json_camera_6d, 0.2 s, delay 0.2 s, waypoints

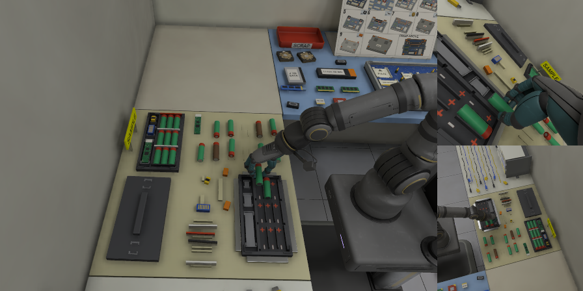R 112 76 856, -4 64 77, -100 -4 -2, 14, tips 13 27 104, 20 53 105, 5 53 105. Base. Camera 1558, 4 -64 -76
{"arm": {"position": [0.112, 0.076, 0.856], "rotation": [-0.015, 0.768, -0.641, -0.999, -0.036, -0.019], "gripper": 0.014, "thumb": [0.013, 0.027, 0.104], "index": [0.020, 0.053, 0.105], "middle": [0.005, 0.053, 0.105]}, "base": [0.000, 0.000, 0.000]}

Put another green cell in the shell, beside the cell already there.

{"arm": {"position": [0.116, 0.099, 0.854], "rotation": [-0.006, 0.763, -0.646, -0.999, -0.029, -0.024], "gripper": 0.000, "thumb": [0.014, 0.039, 0.100], "index": [0.019, 0.048, 0.104], "middle": [0.005, 0.047, 0.103]}, "base": [0.001, 0.000, 0.001]}
